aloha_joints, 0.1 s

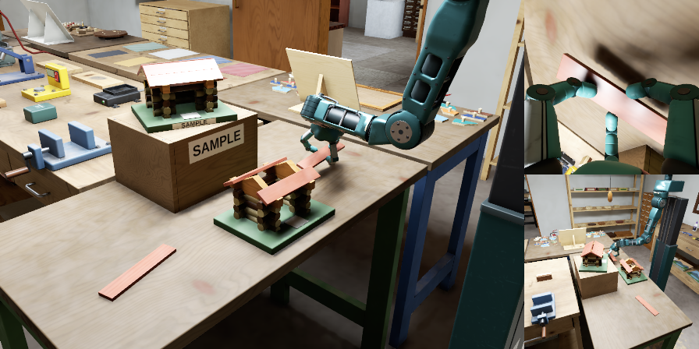R joints -3 7 87 -60 -84 -80, 479 -121 60, 27 -31 -91, 3 95 -32, 44, tips 0 -31 139, 26 15 137, -26 15 137. Torso joints 824. Base. Camera -319 993 648, 62 -65 -44, -72 -69 1
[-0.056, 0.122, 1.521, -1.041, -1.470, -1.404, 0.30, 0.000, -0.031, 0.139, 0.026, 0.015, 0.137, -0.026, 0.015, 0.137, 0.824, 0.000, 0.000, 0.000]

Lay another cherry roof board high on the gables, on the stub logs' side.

[-0.123, -0.004, 1.792, -1.127, -1.506, -1.217, 0.20, 0.000, -0.031, 0.139, 0.020, 0.012, 0.134, -0.019, 0.012, 0.134, 0.824, 0.000, 0.000, 0.000]
